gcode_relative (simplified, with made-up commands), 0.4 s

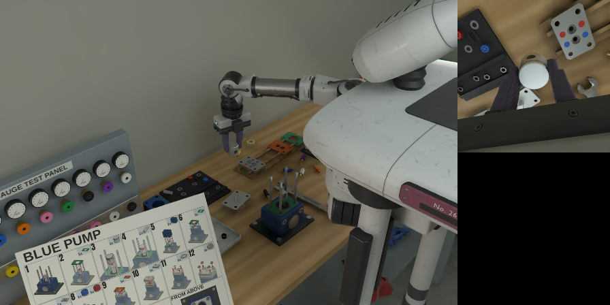R 787 -133 949, 4 -1 -100, -23 -97 1, 36. Base. Camera -176 713 1751, 64 -55 -54, -67 -74 -3

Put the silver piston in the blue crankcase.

G91 G1 X-75.4 Y15.2 Z47.6 A0.2 B0.1 C4.1 S30.0
